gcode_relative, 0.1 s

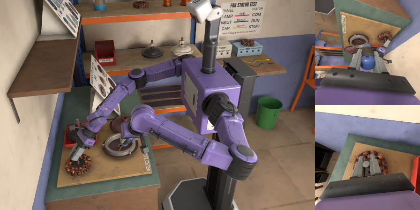R 714 79 93, 62 27 -74, 40 -92 0, 19. L 465 237 288, 25 -53 -81, 97 14 21, 33. Base. Camera 510 1072 988, -17 -82 -55, -98 21 -1

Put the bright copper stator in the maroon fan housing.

T1 G91 G1 X0.0 Y0.0 Z2.5 A0.0 B0.0 C0.0 S0.1
T2 G91 G1 X0.0 Y0.0 Z0.0 A0.0 B0.0 C0.0 S0.0
